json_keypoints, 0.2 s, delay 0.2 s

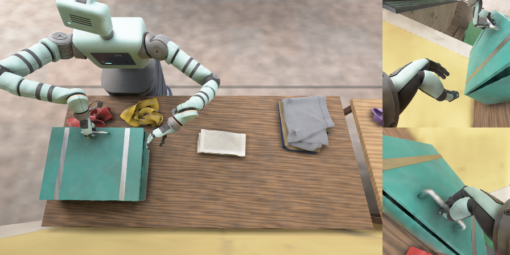R 494 -71 190, 0 0 -100, 100 1 0, 0, tips 13 35 103, 18 40 105, 4 36 101. L 574 240 282, 56 -32 -77, -32 76 -56, 44, tips 13 -11 104, 17 -67 105, 4 -68 105. Base. Camera 791 403 1135, -33 -1 -94, -1 100 -1
{"right": {"points": [494.8, -71.0, 310.0, 484.4, -71.3, 190.0, 504.4, -71.2, 189.9], "thumb": [12.8, 35.3, 102.8], "index": [18.2, 40.1, 104.8], "middle": [4.1, 35.9, 101.3]}, "left": {"points": [506.6, 278.6, 373.5, 563.2, 264.3, 263.9, 583.9, 215.7, 299.5], "thumb": [12.8, -11.4, 104.4], "index": [17.5, -67.3, 105.4], "middle": [3.9, -68.1, 105.1]}, "base": [0.0, 0.0, 0.000]}

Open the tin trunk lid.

{"right": {"points": [497.3, -70.3, 315.3, 486.8, -70.6, 195.4, 506.8, -70.5, 195.3], "thumb": [17.4, 63.0, 86.7], "index": [14.2, 18.2, 91.5], "middle": [4.5, 31.4, 98.3]}, "left": {"points": [507.0, 278.5, 373.3, 563.6, 264.3, 263.7, 584.3, 215.7, 299.2], "thumb": [13.0, -11.4, 104.4], "index": [17.4, -67.5, 105.4], "middle": [3.9, -68.3, 105.0]}}
